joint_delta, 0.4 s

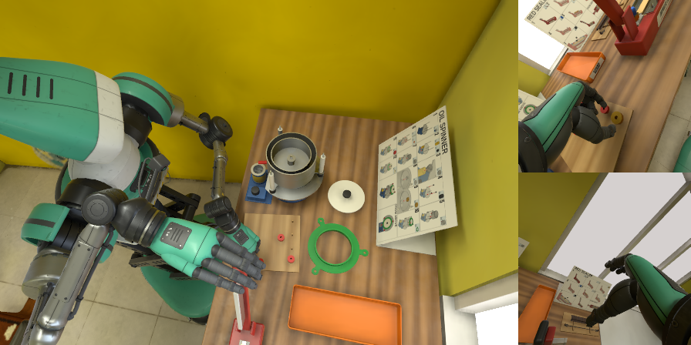R joints 133 63 -80 123 -113 93 -116, 452 -219 571, 49 -9 -87, 85 -15 50, 96, tips 15 -12 123, 21 106 124, 4 106 125, -13 107 122, -28 104 102. L joints 37 20 -66 114 16 -77 39, 381 -77 67, -1 0 -100, -83 56 1, 23, tips 15 -20 124, 15 -74 125, 6 -44 74, -10 -41 66, -21 -39 60. Torso joints 288. Base. Camera 574 -343 1129, -18 47 -86, 97 22 -8

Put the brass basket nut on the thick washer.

R500500500500500499500500 L485499492478477531507499t500500500i500500500m500500500r500500500l500500500 B500500500
